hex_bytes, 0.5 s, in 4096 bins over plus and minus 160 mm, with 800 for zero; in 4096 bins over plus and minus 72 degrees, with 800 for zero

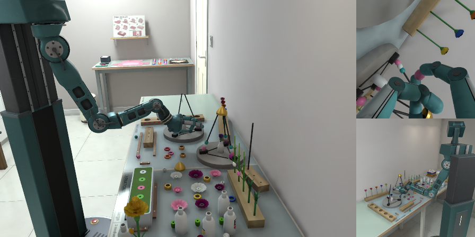R 89 524 1219, 97 23 10, 22 -97 13, 22, tips 0 28 104, 14 8 149, -12 7 154. Base. Camera 620, -1 36 93, 100 3 0

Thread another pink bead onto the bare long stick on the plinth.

8107AB76583F75F950F2D800800800800800800800800800800800800
